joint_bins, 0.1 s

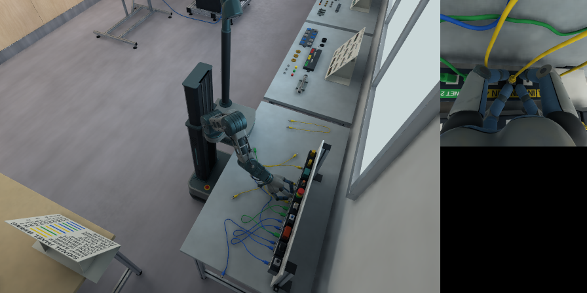R joints 110 -76 40 113 -31 -14 -82, 521 -294 70, 77 10 -63, 35 76 55, 25, tips 0 -25 157, 27 0 158, 0 18 154, -15 0 153. Torso joints 576. Base. Camera 451 -1028 1385, -25 54 -81, 91 41 -1

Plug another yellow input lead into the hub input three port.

129 128 128 129 128 128 127 66 128 127 128 128 128 128 128 129 129 126 128 129 128 128 128 128
